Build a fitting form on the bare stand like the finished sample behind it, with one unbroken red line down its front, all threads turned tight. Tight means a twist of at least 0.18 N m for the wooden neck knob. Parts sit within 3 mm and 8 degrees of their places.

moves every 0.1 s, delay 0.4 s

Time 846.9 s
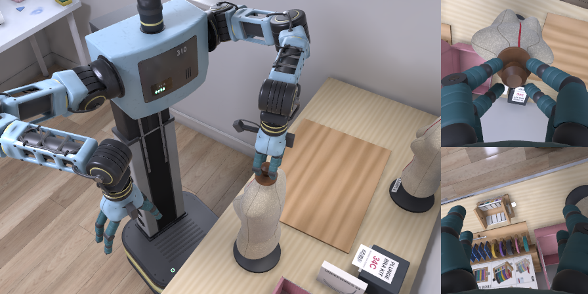C548 R448701378500600500575500566112t519434631i519566631m481566631r481434631e376646407 L528693415500600501534499594027t519521631i519478631m481479631r481522631e544647490

Lt500495500i500505500m500506500r500494500
L500499502500502500500t500497500i500505500m500506500r500494500
Lt500501500i500501500m500506500r500494500
L500499502499502500500t500501500i500499500m500506500r500494500
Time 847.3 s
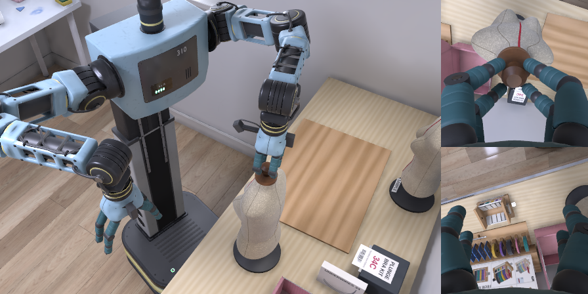C548 R448701378500600500575500566112t519434631i519566631m481566631r481434631e376646407 L528693415500600501534499594021t519518631i519481631m481482631r481518632e544647490

L500500502499503500500m500504500r500494500
L500500502500508500500t500494498i500508497m500507497r500493497
L500500502500513500500t500487495i500520492m500517491r500482491
L500500501500520500500t500481491i500529485m500525484r500475484
